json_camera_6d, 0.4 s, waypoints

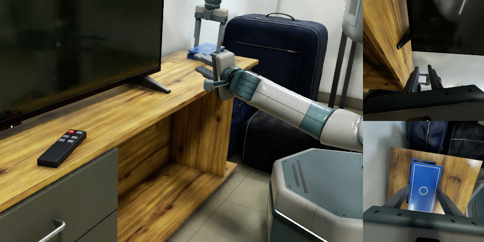R 109 -309 1924, -9 91 41, 88 27 -39, 91. L 55 -176 1386, -46 -35 82, -13 -89 -45, 30. Base. Camera 453, 6 -93 -37
{"right": {"position": [0.109, -0.309, 1.924], "rotation": [0.465, -0.328, 0.822, 0.880, 0.269, -0.391], "gripper": 0.091}, "left": {"position": [0.055, -0.176, 1.386], "rotation": [-0.879, 0.308, -0.364, -0.125, -0.886, -0.447], "gripper": 0.030}, "base": [0.000, 0.000, 0.000]}

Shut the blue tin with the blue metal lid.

{"right": {"position": [0.104, -0.306, 1.942], "rotation": [0.462, -0.329, 0.823, 0.882, 0.266, -0.389], "gripper": 0.081}, "left": {"position": [0.055, -0.175, 1.386], "rotation": [-0.879, 0.310, -0.363, -0.126, -0.883, -0.451], "gripper": 0.030}, "base": [0.000, 0.000, 0.000]}
